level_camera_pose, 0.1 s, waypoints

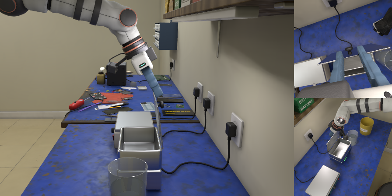R 30 177 759, 48 88 2, 5 0 -100, 33. Camera 446, 0 26 97, 100 -1 0
R508544440548588502505500400033

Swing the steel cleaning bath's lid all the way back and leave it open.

R503544439546589502505500400033
